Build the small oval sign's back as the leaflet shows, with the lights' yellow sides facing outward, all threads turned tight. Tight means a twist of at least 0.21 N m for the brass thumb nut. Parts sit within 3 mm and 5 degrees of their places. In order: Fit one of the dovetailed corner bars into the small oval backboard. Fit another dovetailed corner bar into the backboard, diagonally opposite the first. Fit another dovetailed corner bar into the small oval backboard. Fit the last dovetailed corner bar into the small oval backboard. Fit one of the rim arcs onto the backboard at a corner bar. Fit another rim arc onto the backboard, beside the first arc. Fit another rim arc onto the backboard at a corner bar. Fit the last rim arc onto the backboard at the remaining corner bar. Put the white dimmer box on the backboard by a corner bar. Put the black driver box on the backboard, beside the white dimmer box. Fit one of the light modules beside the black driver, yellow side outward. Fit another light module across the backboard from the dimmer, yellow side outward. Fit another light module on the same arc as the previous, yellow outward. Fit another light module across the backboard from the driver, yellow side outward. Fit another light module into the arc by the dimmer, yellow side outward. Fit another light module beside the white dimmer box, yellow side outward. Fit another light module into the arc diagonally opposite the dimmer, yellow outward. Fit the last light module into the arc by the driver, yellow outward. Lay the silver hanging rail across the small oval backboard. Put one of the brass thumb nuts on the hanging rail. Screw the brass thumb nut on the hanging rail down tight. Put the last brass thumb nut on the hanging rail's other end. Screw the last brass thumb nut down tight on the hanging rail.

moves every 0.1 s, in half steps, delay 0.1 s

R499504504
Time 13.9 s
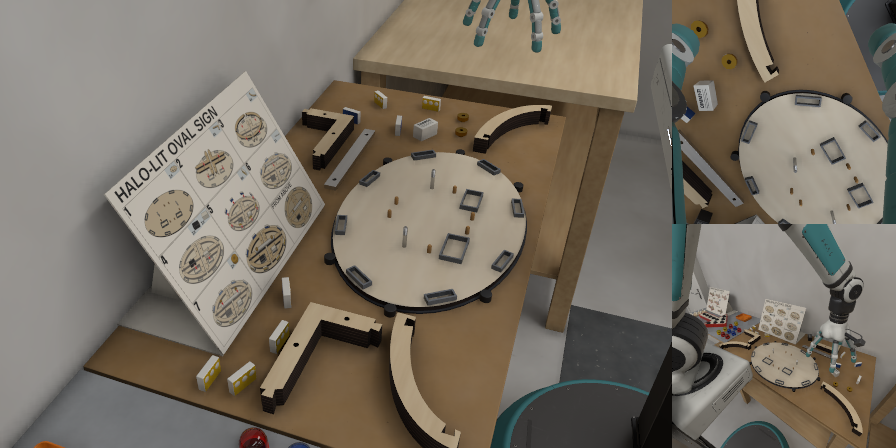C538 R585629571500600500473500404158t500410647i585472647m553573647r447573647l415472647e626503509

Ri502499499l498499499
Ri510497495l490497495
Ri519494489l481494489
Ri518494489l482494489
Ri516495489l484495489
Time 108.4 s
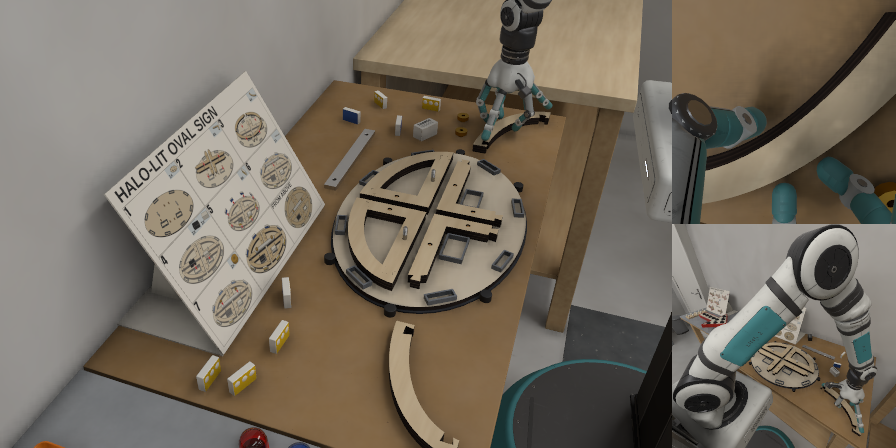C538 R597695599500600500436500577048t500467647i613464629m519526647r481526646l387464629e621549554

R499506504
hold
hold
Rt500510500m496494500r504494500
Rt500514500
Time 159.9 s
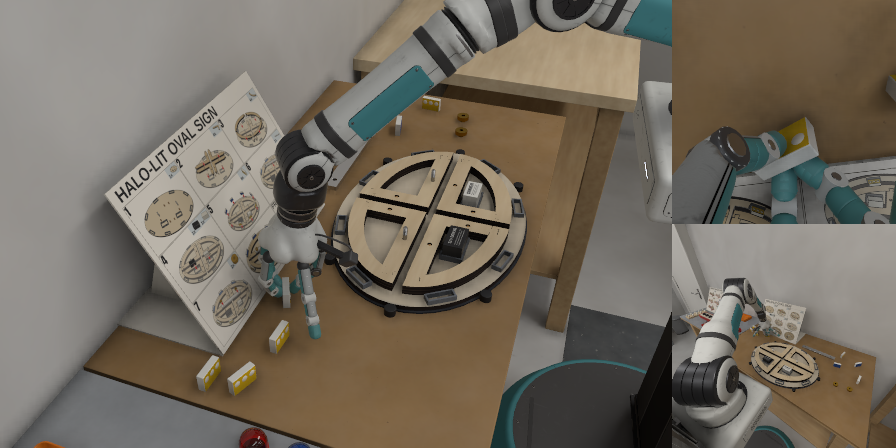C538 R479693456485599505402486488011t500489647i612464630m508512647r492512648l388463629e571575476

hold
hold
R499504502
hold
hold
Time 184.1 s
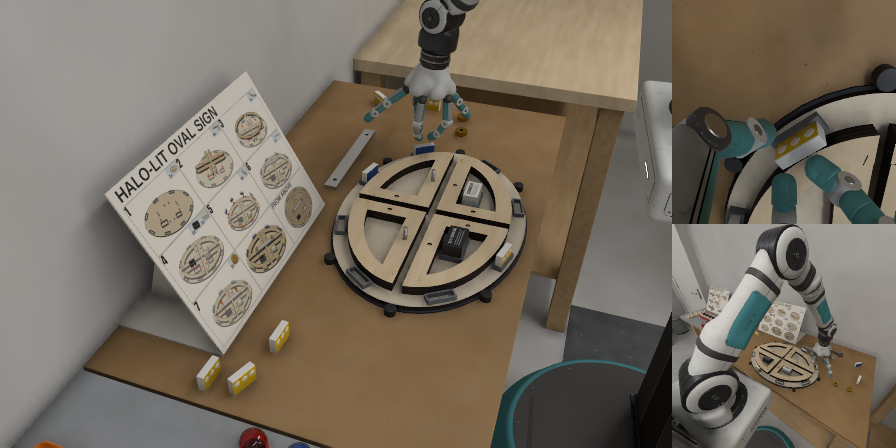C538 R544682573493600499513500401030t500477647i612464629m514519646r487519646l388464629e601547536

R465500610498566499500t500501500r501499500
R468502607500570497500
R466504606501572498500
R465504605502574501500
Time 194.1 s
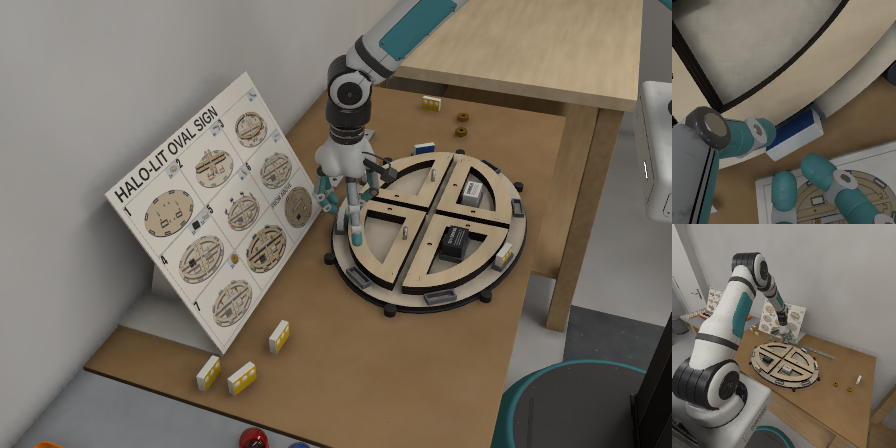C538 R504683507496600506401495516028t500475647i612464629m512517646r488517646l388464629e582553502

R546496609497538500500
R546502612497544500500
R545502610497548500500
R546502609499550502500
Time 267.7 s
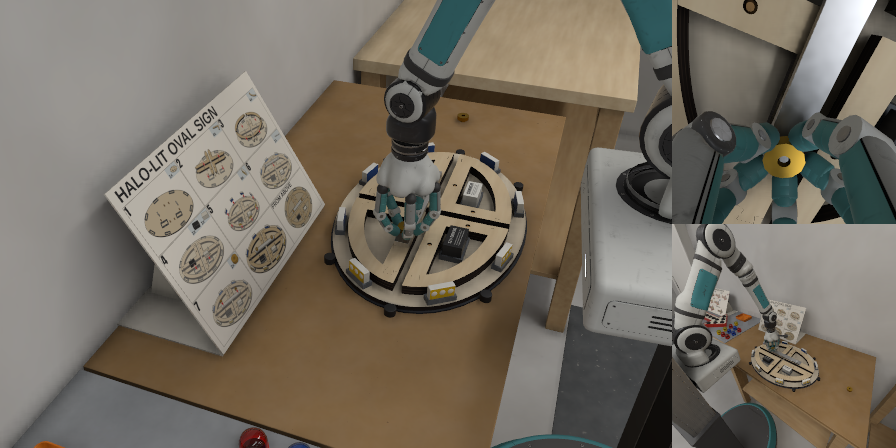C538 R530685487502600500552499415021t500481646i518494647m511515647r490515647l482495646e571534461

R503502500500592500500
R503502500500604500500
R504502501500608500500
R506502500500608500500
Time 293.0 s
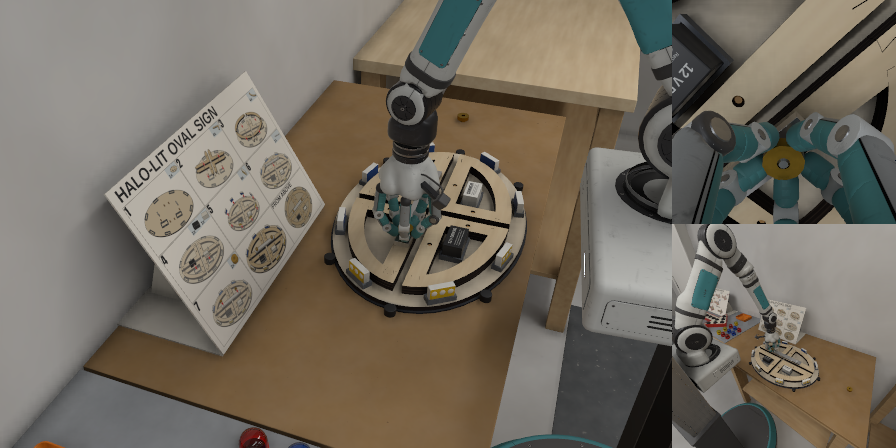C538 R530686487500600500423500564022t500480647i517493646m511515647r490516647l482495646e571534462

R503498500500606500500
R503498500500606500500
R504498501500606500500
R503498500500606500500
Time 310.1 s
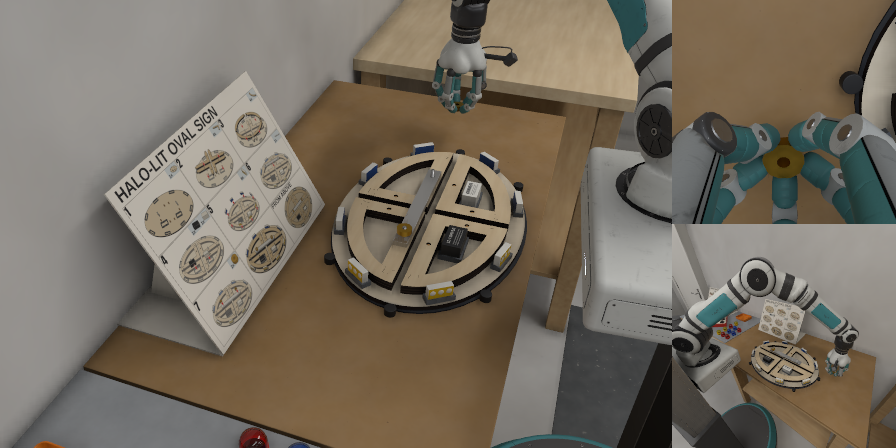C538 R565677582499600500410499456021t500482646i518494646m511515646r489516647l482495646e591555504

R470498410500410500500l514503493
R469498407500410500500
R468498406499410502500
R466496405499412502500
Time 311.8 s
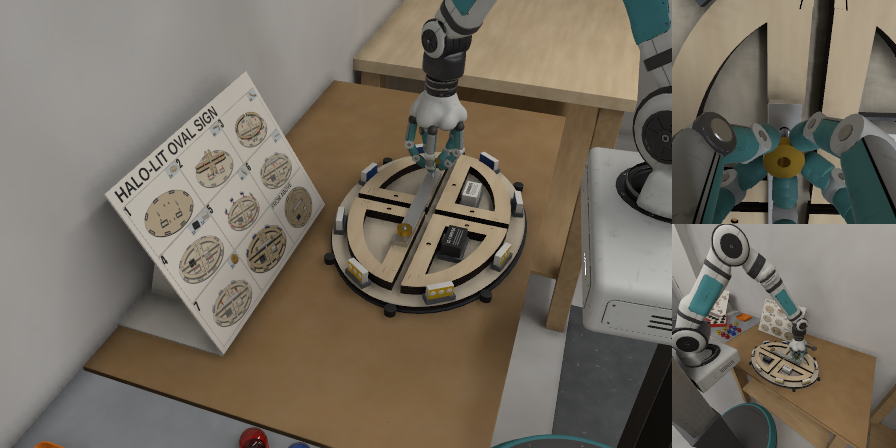C538 R547681534499600499529499404021t500482646i519494646m511515646r489516647l482494646e583538482

R502500501
hold
hold
hold
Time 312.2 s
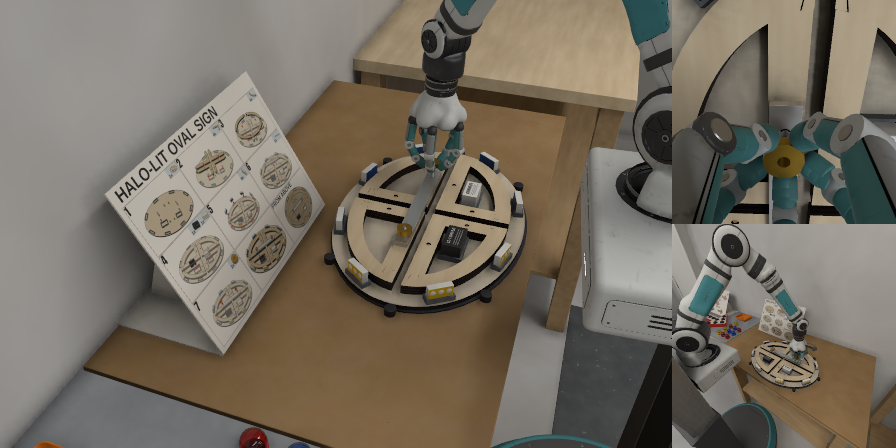C538 R547681534499600499529499404021t500481646i519494646m511515646r489516647l482494646e582538482

R503498497
R503500497
R503504497
R503506497
R503508497
R501508498
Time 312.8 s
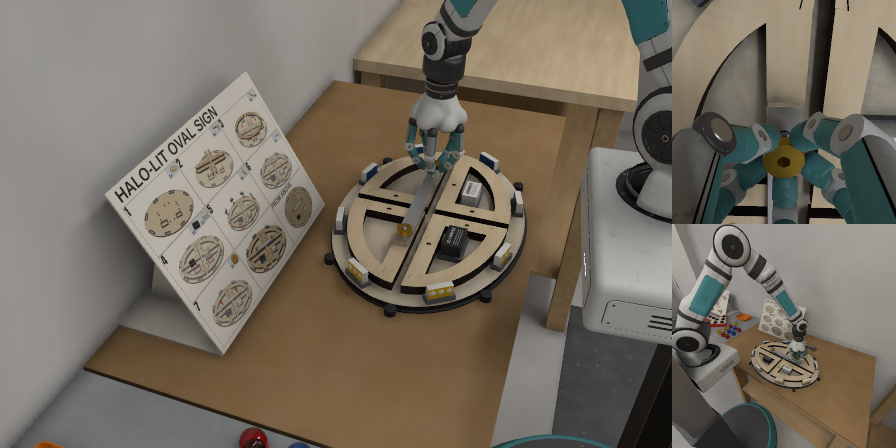C538 R547682534499600499529499404021t500481646i519494646m511515646r489516647l482494646e582539483

R501508498
R501506498
R501508498
R501508498
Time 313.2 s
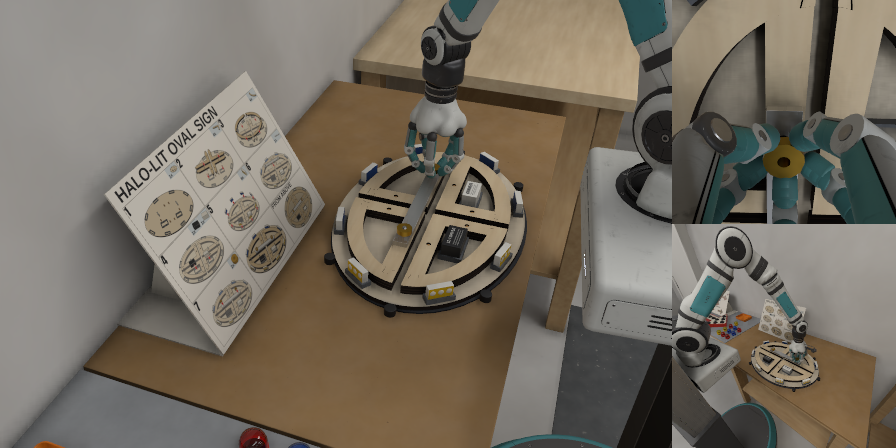C538 R547684534499600499529499404021t500481646i519494646m511515646r489516647l482494646e581540484

R501506498
Rt501509495i489506494m493493495r510487491
Rt501510495i488506494m492492495l511502495
Rt501511494i486507492m492491494r512485489l512502494
Rt501512494m492490494r512484489l513503493
R503502497500508500500t501512494
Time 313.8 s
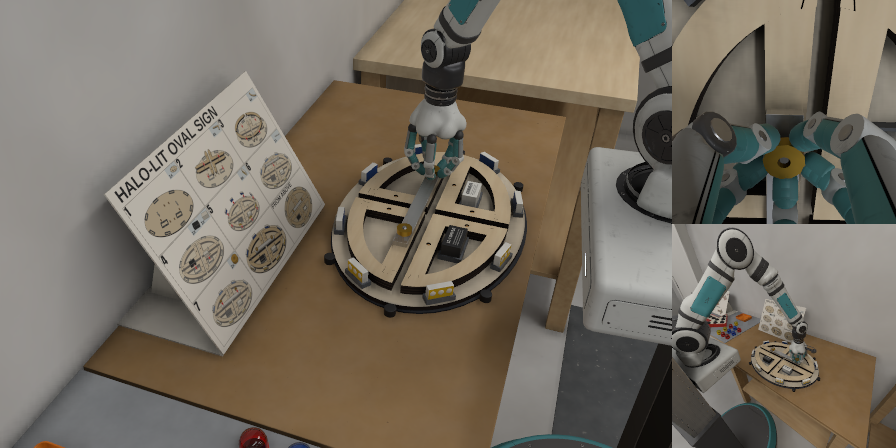C538 R547685534499600499529499404021t500482646i519495646m511515646r490516647l482494646e581540484

R503502497499524502500t501512494
R503502497497544500500t501511494
R501502498498566499500
R500502497500584500500
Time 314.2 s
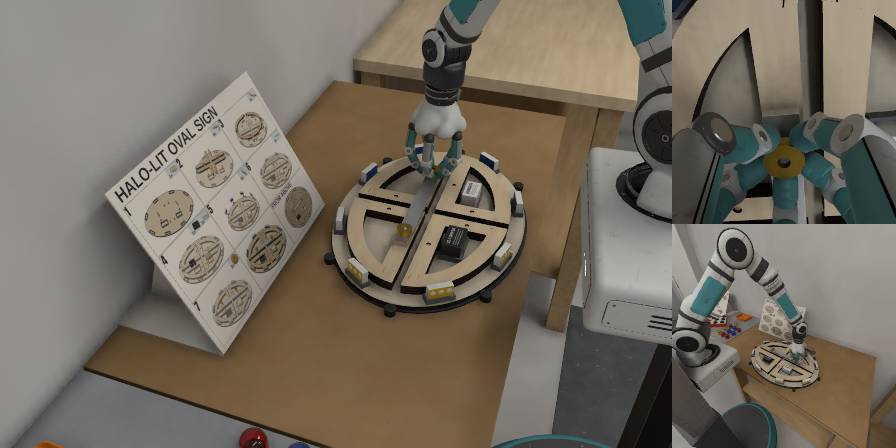C538 R547685534499600498506499400021t500482646i519495646m511515646r490516647l482495646e581540484

R501502496500598500500t501511494i487506493m491491494l513502494
R501502498500604500500t501511494
R500502497500606500500t501512494
R500502497500606500500t501511494
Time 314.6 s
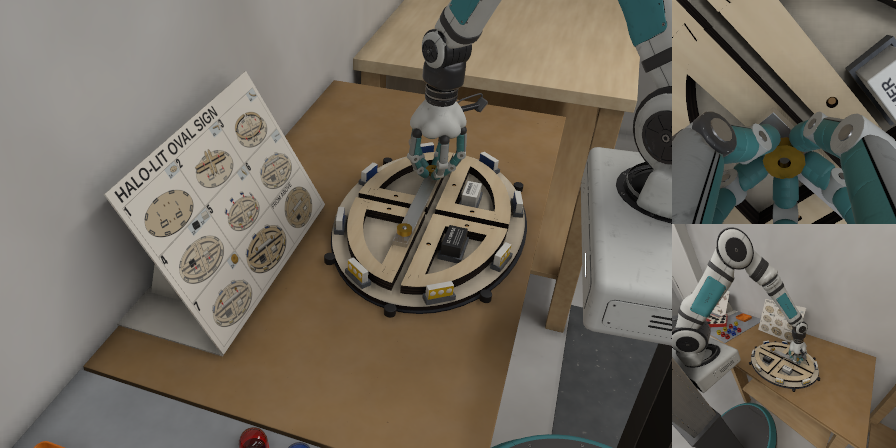C538 R547685534498600500439499421021t500482646i519494646m511515646r490516647l482495646e581540484

R500502497500604500500t501512494
R500502497500602500500t501512494
R501502498500600500500t501512494i486507493l512502494
R500502500500600500500t501512494i486507492
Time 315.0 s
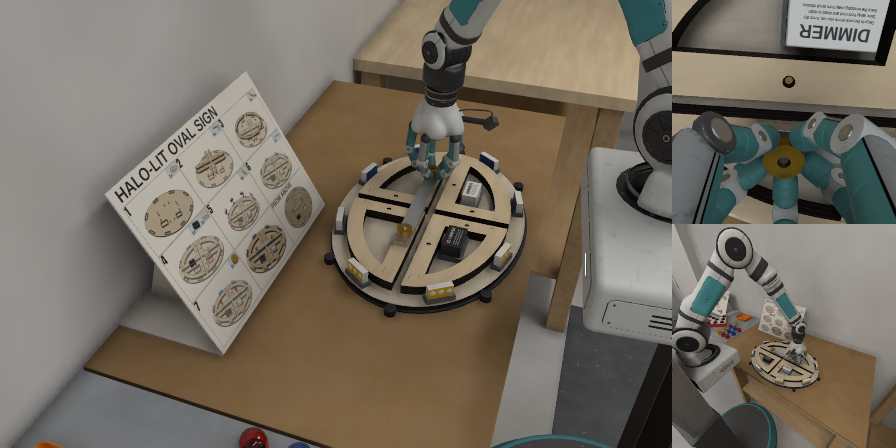C538 R547685534499600501401499485021t500482646i519494646m511515646r490516647l482495646e581540484

R500502500500602500500t501512494
R500502500502602501500t501512494l512501494
R500502500502600501500t501512494
R500502500500600500500t501512494i487507493
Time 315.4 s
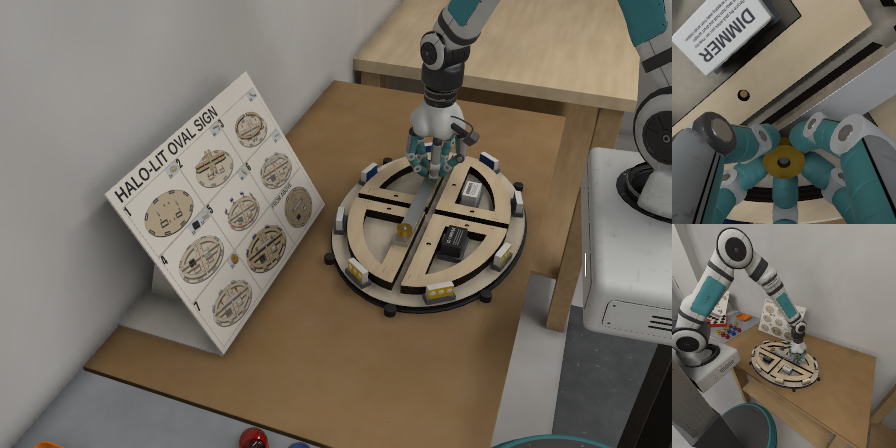C538 R547685534500600502417499556021t500482646i519494646m511515646r490516647l482494646e581540484

R500502500500602500500t501512494
R500502500500604500500t501512494
R502502501502606501500t501512494
R502502501502606501500t501512494i486507492r512484488
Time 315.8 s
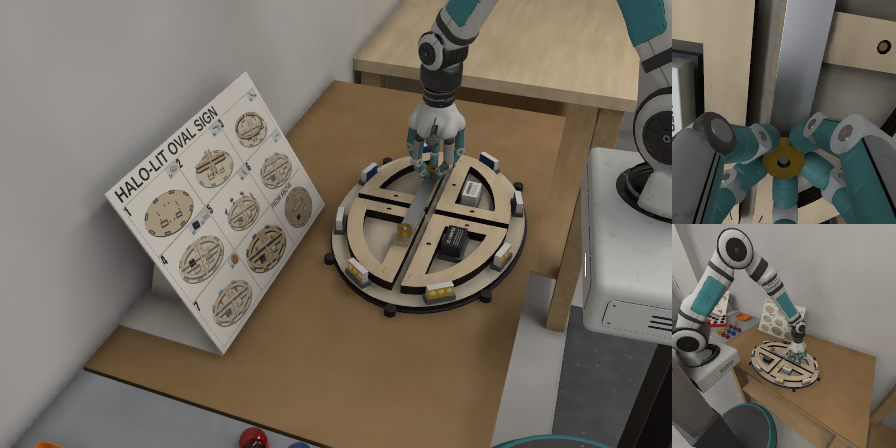C538 R547685534501600501478499598021t500482646i519495646m511515646r490516647l482494646e580540484

R503502500500606500500t501512494l512502494
R503502500500606500500t501512493
R503502500500608500500t501512494i487506493
R503502500500608500500t501512494
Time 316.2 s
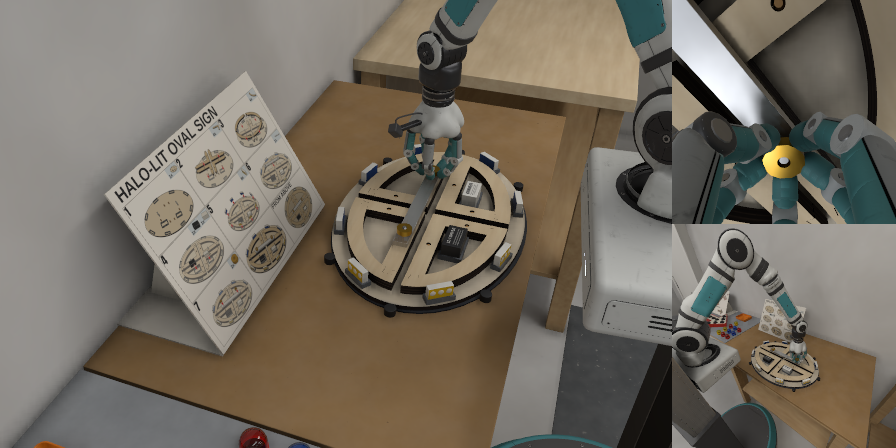C538 R547685534502600500553499584021t500482646i519495646m511515646r490516646l482494646e580541484

R503502500500610500500t501512494
R503502500500612500500t501512493i486507492
R503502500500612500500t501512493
R503502500500612500500t501512494
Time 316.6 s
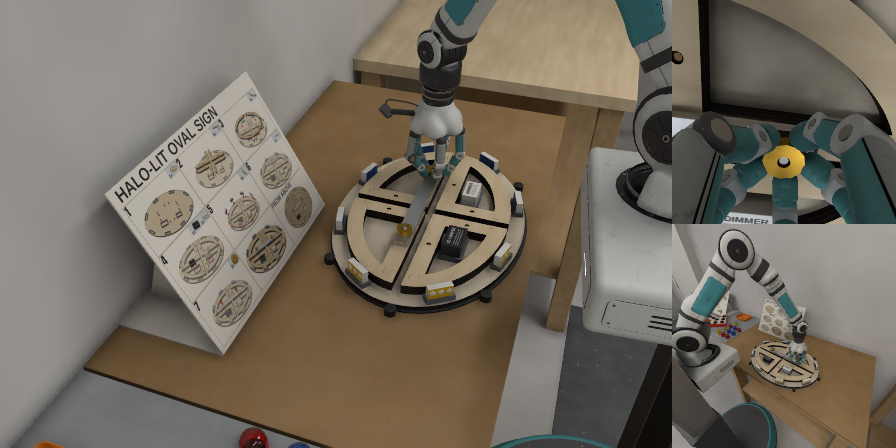C538 R547686534501600499598499519021t500482646i518495646m511515646r490516647l482494646e580541485

R501502498500612500500t501512494
R503502497500610500500t501512494i486506492
R503502497500596500500t501511494i487506493
R503502497500558500500t501512494
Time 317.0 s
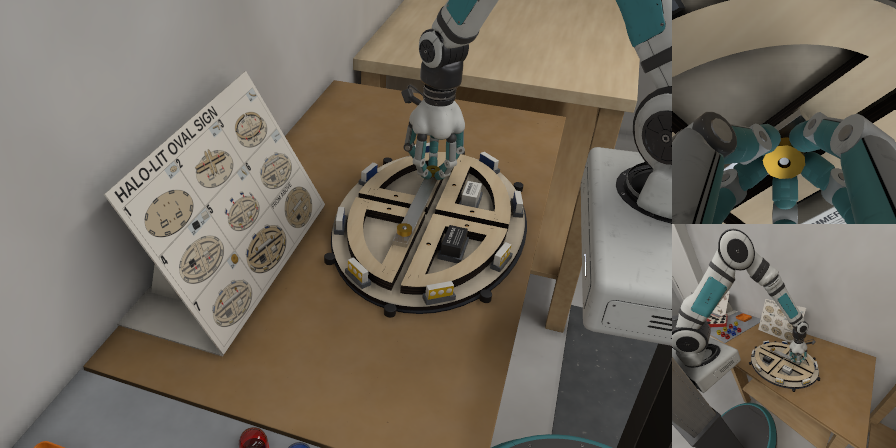C538 R547686534500600498582499443021t500482646i519495646m511515646r490516646l482495646e581541485

Rt501512494
Rt501512494
Rt501512494
R501498498t501512494
Rt501512494
Rt501512494
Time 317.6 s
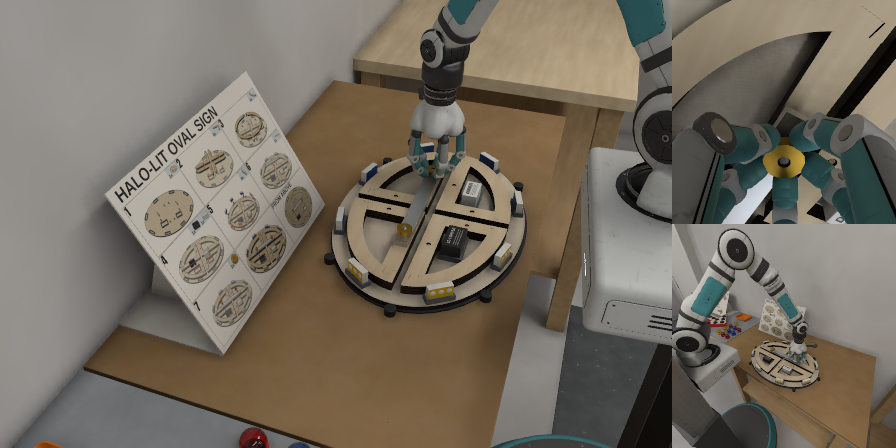C538 R547685534500600498571499430021t500482646i519494647m511515646r490516647l482495646e581541485

Rt501512494
R501498498t501512494
Rt501512494
Rt501512494
Rt501512493i486506492
Rt501510495i488505494m493492495r511486490l510501495
R501500498t501504498i495502498m497497498r505494497l504501498
R503502497t500499500i501500500m500501500r499500500l499500500
R503502497500494500500
R501502498500486500500t500499500m500501500r500500499
R501502498500454500500i501500500m501501500r500501500l499500500
R501502498500416500500t500498500i502499500m502502500r499502500l498499500
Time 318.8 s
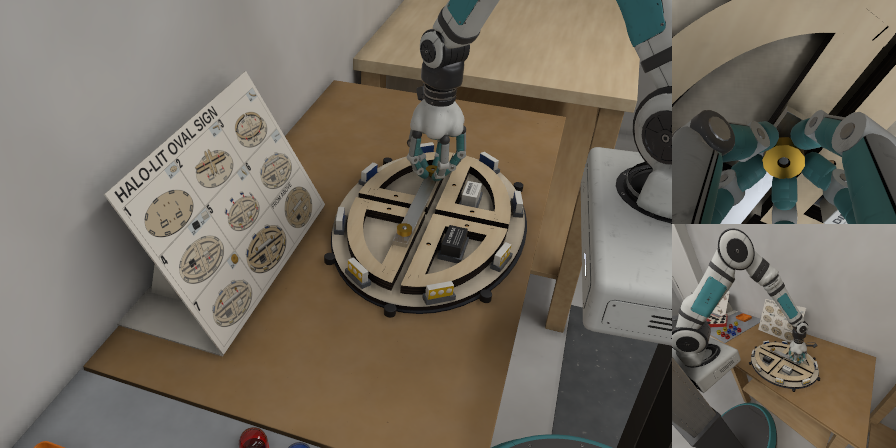C538 R547686534500600498577499437025t500480647i520494647m512517647r488517647l481494647e581541485

R501500498501396498500t500495500i505498500m504504500r497504500l495498500
R501498498502390501500t500494500i504498500m504504500
R501496498502392501500t500497500i502499500m502503500r498502500
R503496500500394500500m500501500
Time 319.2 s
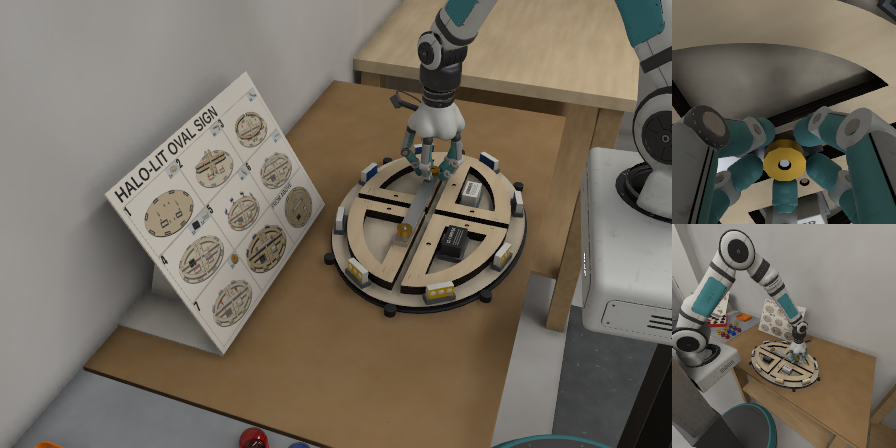C538 R547686534501600499600499508035t500474647i524493647m515520647r486521647l477493647e580541484

R501496498500394500500
R501498498500394500500
R501498498502396501500
R503498497499396502500
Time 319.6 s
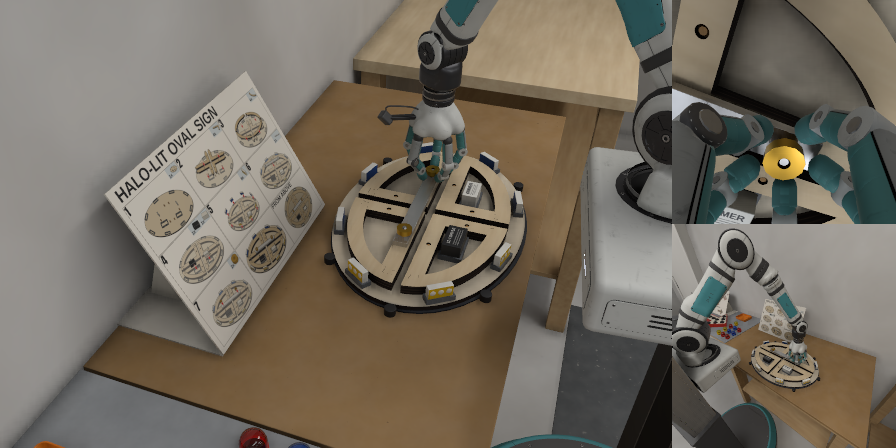C538 R547686534501600500565499576035t500474647i524492647m515521647r485521647l476492647e580540484

R503496497499396502500
R503498500500396500500
R503498500500396500500
R501498498500394500500
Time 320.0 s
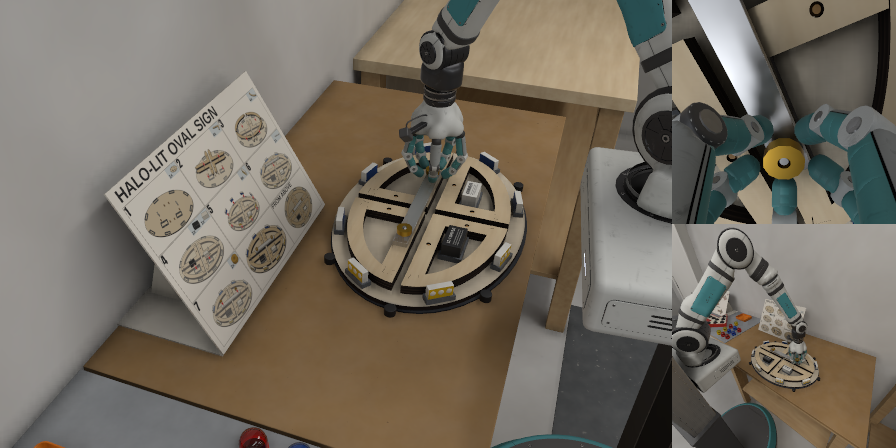C538 R547686534500600500493500600035t500474647i524492647m515521647r485521647l476492647e581540484

R501498498500394500500
R501498498500396500500
R501498498500396500500
R501498498500396500500
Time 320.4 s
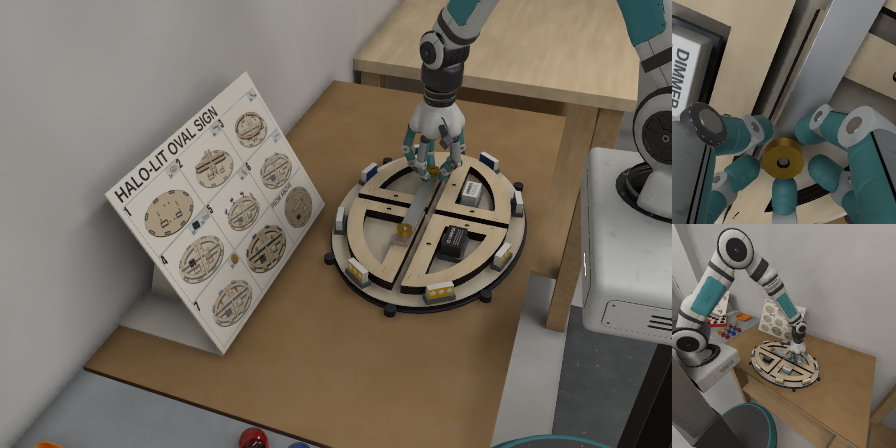C538 R547686534500600500424500565035t500474647i524492647m515521647r485521647l476492647e581540484

R501498498500396500500
R503498500500394500500
R503498500500394500500
R501498498500396500500
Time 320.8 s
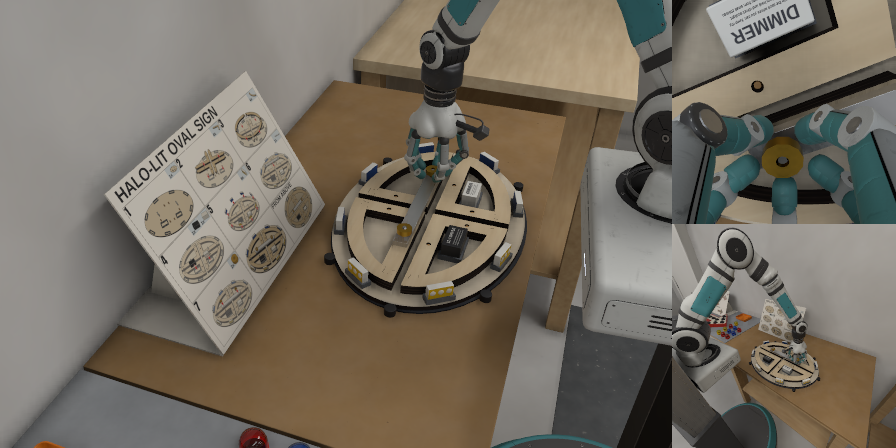C538 R547685534500600500400500493035t500474647i524492647m515521647r485521647l476492647e581540484

R501498498500396500500
R501498498500394500500
R501498498500394500500
R501498498500396500500
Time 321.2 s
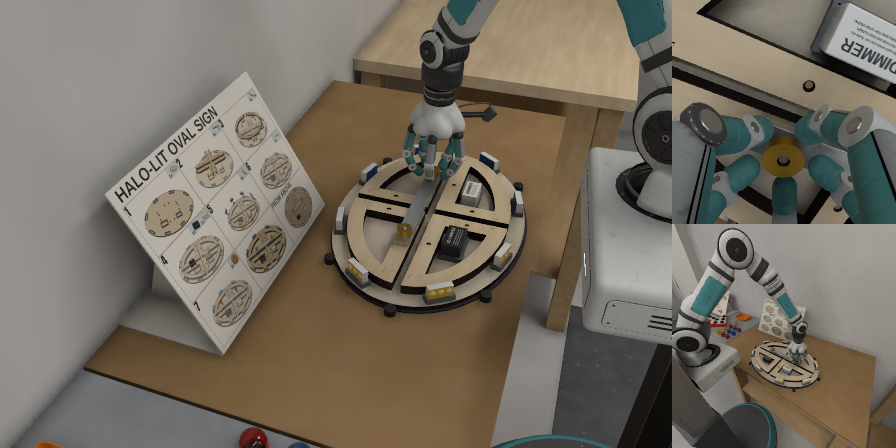C538 R547685534500600499435500424035t500474647i524492647m515521647r485521647l476492647e581540484

R503498500500396500500
R503500500502396501500
R501500498502396501500
R503498497500422500500
